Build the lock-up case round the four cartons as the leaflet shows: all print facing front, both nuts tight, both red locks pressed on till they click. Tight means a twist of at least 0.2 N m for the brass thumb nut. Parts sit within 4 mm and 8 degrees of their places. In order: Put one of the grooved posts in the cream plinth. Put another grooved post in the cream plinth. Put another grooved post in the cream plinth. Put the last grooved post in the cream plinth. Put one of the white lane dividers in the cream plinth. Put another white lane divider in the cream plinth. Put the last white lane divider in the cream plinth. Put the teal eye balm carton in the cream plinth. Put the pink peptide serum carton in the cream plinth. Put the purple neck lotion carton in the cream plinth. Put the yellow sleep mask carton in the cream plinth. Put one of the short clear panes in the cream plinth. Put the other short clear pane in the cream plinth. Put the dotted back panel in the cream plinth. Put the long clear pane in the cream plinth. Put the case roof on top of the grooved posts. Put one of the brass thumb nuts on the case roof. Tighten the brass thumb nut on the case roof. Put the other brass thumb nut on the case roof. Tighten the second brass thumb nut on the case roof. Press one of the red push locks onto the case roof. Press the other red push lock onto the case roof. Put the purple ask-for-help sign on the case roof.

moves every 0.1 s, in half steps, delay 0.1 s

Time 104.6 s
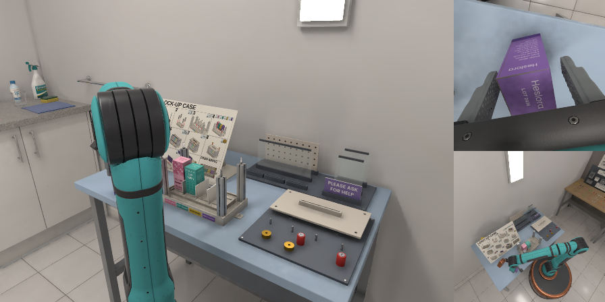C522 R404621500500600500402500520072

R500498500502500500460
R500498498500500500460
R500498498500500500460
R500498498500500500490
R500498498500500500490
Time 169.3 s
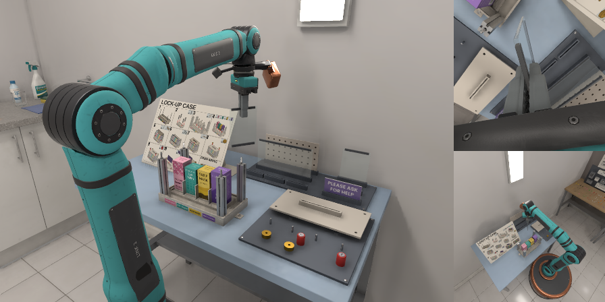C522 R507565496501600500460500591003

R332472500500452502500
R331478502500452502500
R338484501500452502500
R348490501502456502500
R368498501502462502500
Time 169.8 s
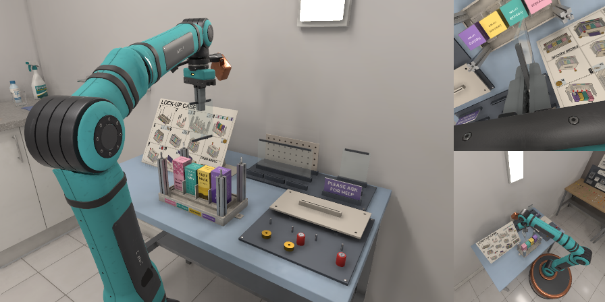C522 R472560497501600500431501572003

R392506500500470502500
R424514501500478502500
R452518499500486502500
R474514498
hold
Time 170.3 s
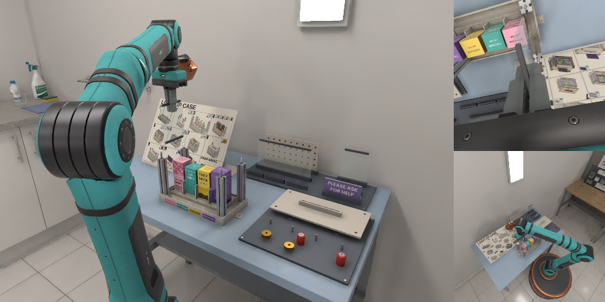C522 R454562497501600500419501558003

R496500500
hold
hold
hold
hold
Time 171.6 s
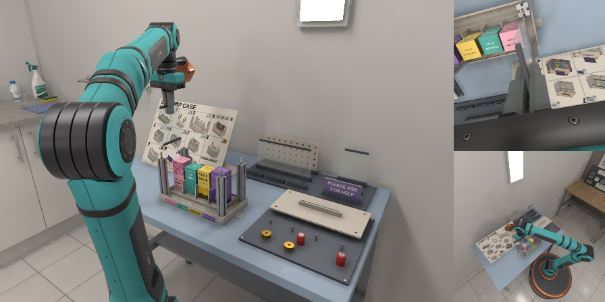C522 R453563497500600500418500557003

R500542500
R500546498
R500540498
R500530498
R500520498
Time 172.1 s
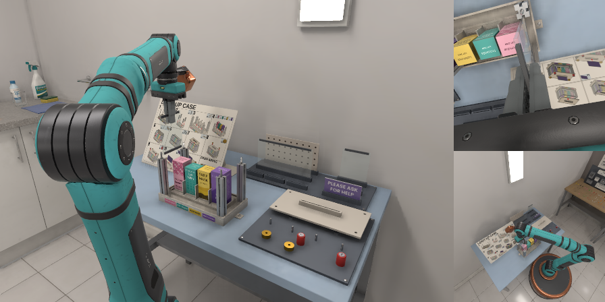C522 R453572497500600500418500557003

R498514498
hold
R498502498
hold
hold
R500510498
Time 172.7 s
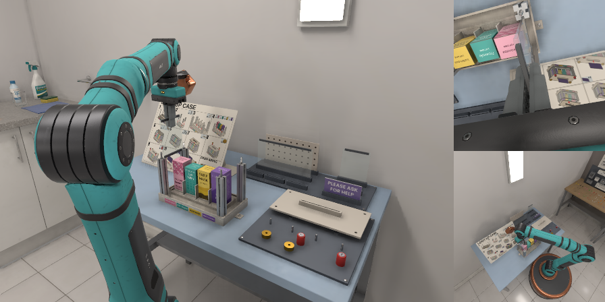C522 R453574497500600500418500557003

R500524498
R500550498
R500570498
R500588498
R498596498
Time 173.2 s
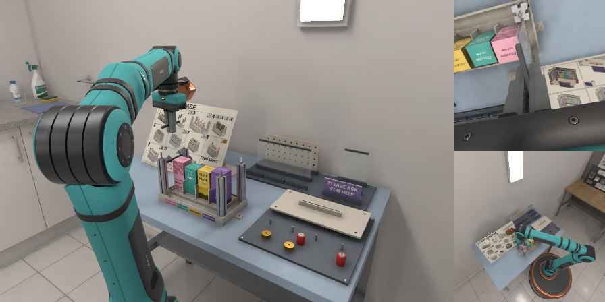C522 R453581497500600500418500557003

R498596498
R498590498
R500574498
R500558498
R500540498
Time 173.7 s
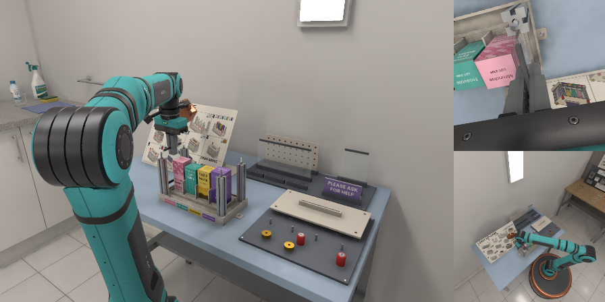C522 R453602497500600500418500557003

R500528498
R500516498
hold
hold
hold
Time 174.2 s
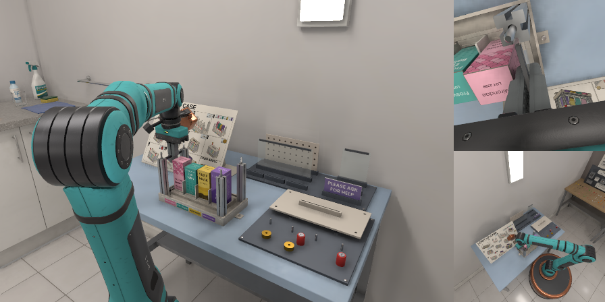C522 R453607497500600500418500557003

R498498498500500500510
R498498498500500500506
hold
hold
R500488498
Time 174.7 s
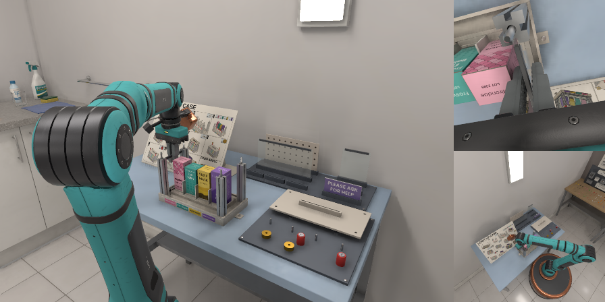C522 R453607497500600500418500557009

R500472498
R500454498
R500444498
R510442499500496500500
R526440500500492500500
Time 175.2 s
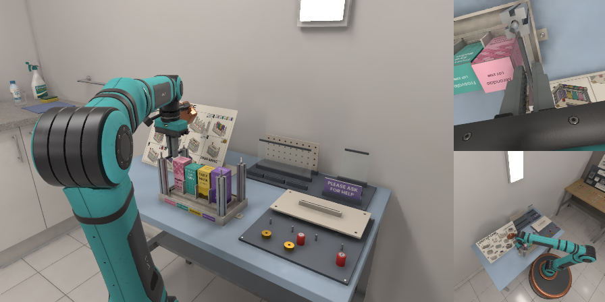C522 R454599497500600500418500557009

R558446502500484500500
R596450507500474500500
R628460509500466500500
R650470511500460500500
R662480509500456498519
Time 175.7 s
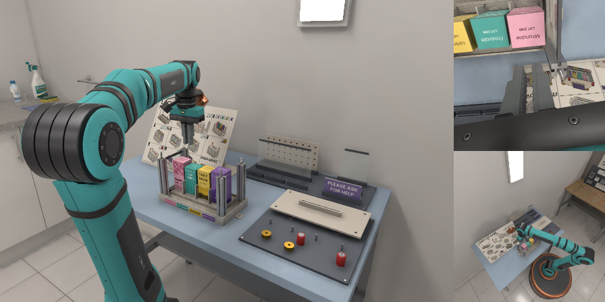C522 R470590499499600500410499544009

R666488510500454498500
R668492510500454498500
R668496512500454498500
R670498510500454498500
R670500510500454496500
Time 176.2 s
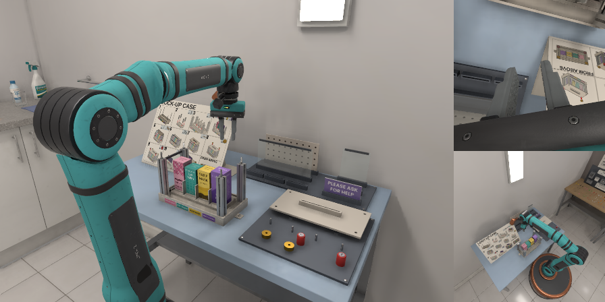C522 R504588501499600501401499512028

R670504510498454496500
R668506510498454498500
R668508512498454498500
R668508512500454498500
R668508512500454498500
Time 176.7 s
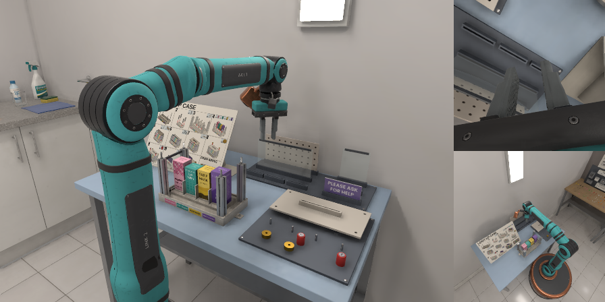C522 R539589503499600500402499479028

R668508512500454498500
R668510512500454498500
R668512512498454498500
R666512512498454498500
R666514512498454498500
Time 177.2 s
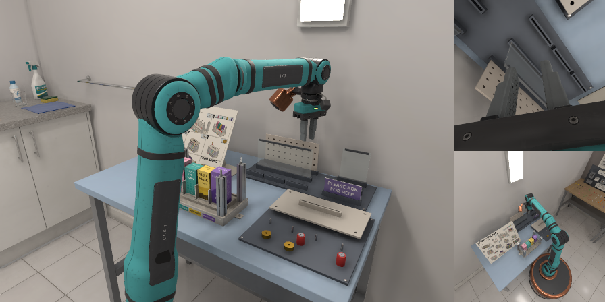C522 R574591506499600500415499448028

R662514511500456498500
R654514511500458498500
R638512510500462498500
R616508508500468498500
R588506506500476498500
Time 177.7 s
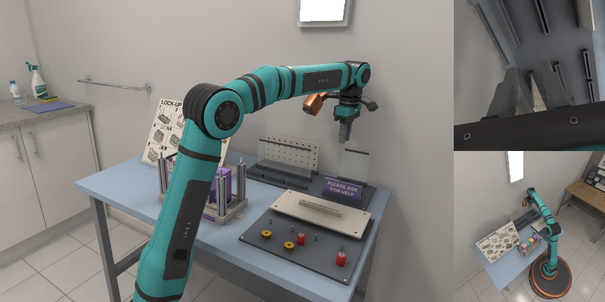C522 R609594508499600500436500423028

R562504504500482498500
R536502503
R518500501
hold
hold
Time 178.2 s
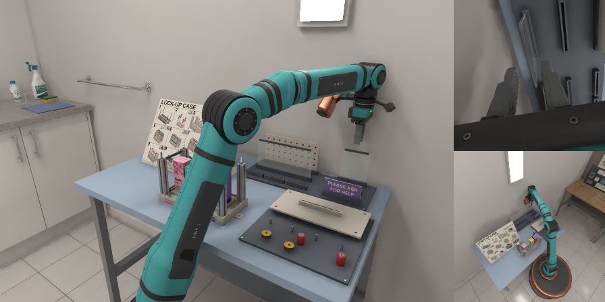C522 R618595509500600500442500418028

hold
hold
hold
R496496500
R496494500
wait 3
R494510496
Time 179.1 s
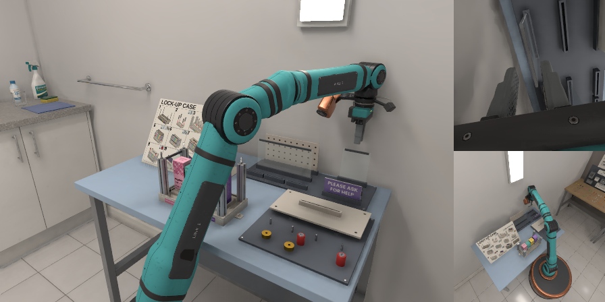C522 R618595509500600500442500418028

R492524493
R492544493
R494554496
R496556498
R496550498
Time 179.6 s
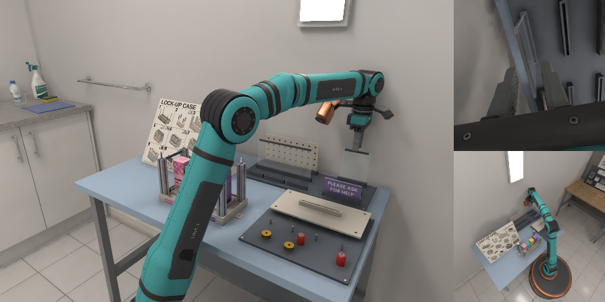C522 R617604508500600500442500418028

R496538498
R496526498
R498514498
hold
hold
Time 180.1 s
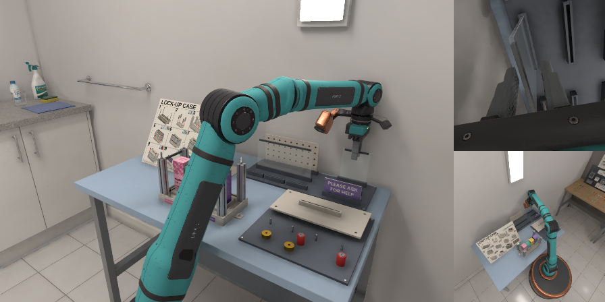C522 R617610508500600500442500418028

R498496500500498500472
hold
hold
hold
hold
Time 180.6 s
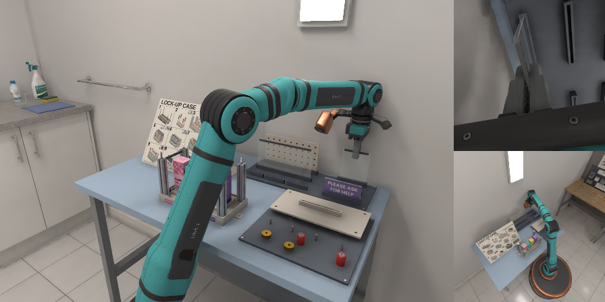C522 R617610508500600500443500418003

hold
R496480498
R496464498
R492444497500502500500
R484434495500506500500
R461426485500516500500
R432418473500526498500
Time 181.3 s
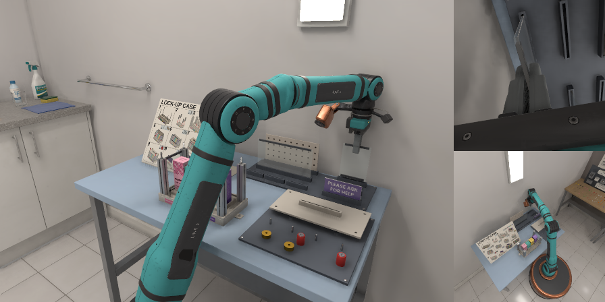C522 R616602508499600500441500419003

R399416459500538498500
R375420449500546500500
R360430444500552500500
R354436442500556502500
R350442439500558502500
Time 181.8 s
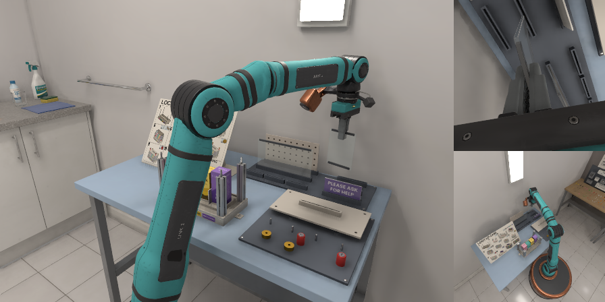C522 R593586499500600500420500440003

R350446439500558502500
R348448439500558500500
R348448439500558500500
R348448437500558500500
R348450437500558500500
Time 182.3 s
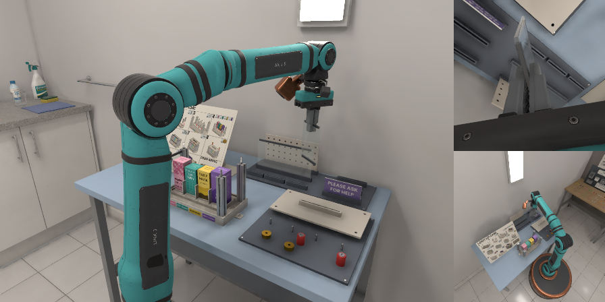C522 R565576488500600500403500474003

R348450437500558500500
R350450437502558500500
R350450437502560502500
R350450437502560502500
R358454440500556502500
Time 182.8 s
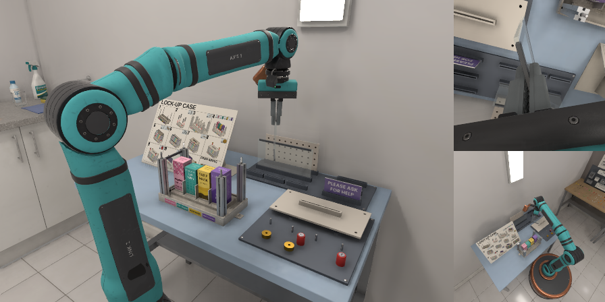C522 R534566475501600500401501517003

R368462443500552500500
R387476450500546500500
R407492459500538502500
R438506472500526502500
R463518483500514502500
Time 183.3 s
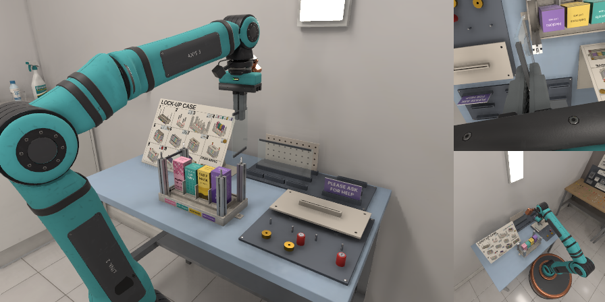C522 R508560464501600500414500552003

R483516491500506500500
hold
hold
hold
hold
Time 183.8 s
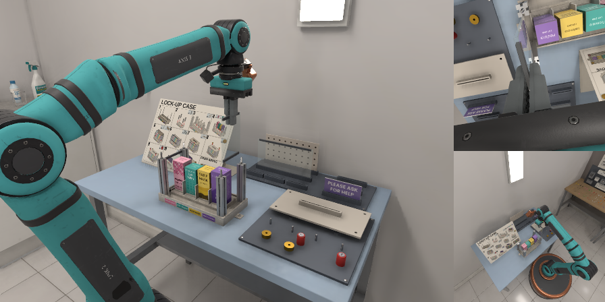C522 R503563462500600500418500557003

hold
hold
R502498498
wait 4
R500512498
R500526498
R500540498
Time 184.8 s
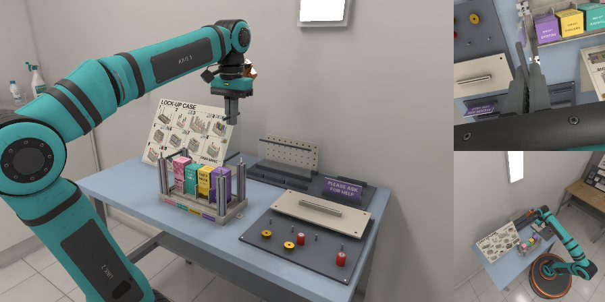C522 R503563462500600500418500557003

R498546498
R498540498
R500530498
R500520498
R500514498
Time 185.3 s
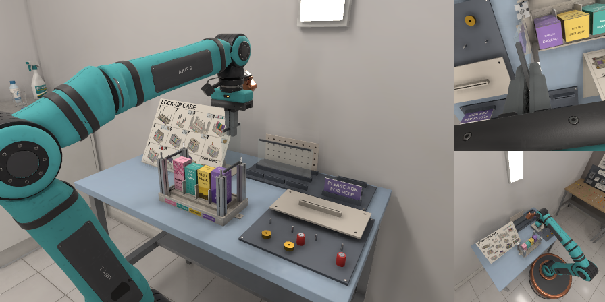C522 R503572462500600500418500557003

hold
hold
hold
hold
R498510498
R498526498
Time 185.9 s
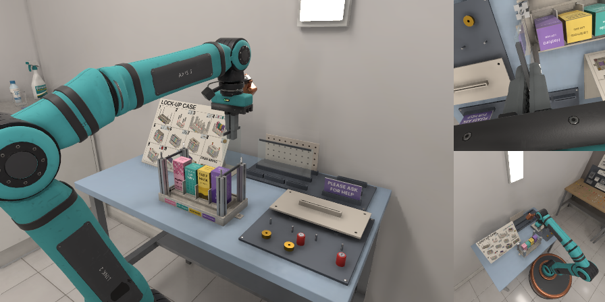C522 R503574462500600500418500557003

R498550498
R500570498
R500588500
R500598498
R498598498
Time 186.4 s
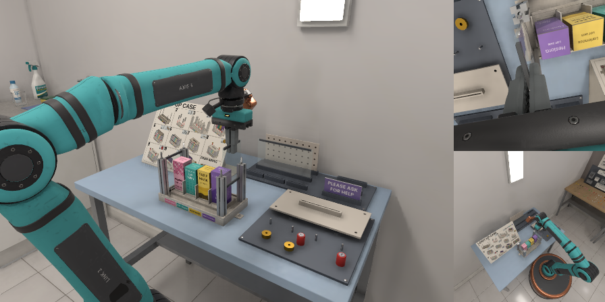C522 R503587462500600500418500557003

R498592498
R498574498
R500556498
R500540498
R500528498
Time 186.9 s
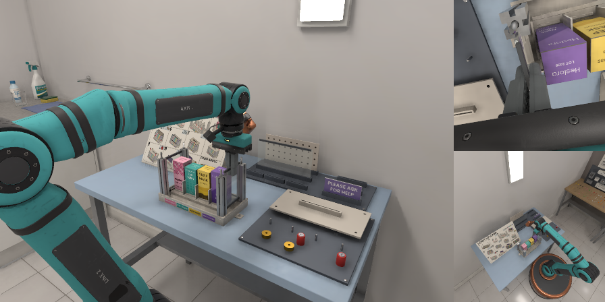C522 R503604462500600500418500557003

hold
R498506498
hold
hold
R500500500500500500510
